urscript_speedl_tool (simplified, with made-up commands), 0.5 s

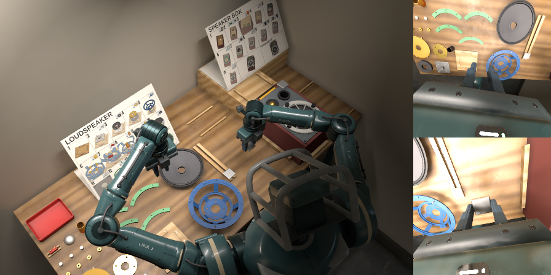R 165 1283 898, 0 100 0, 73 0 68, 39. L -152 1119 682, 0 100 1, 83 0 56, 26. Base. Camera 1430, 0 81 59, 100 0 0

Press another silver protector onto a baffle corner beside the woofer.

right: speedl(in_tool([-0.132, 0.172, -0.045, -0.01, -0.01, -0.01]), a=5)
right: rq_move(255)
left: speedl(in_tool([0.000, 0.000, 0.000, 0.00, 0.00, 0.00]), a=5)
left: rq_move(195)
set_base([0.000, 0.000, 0.000])
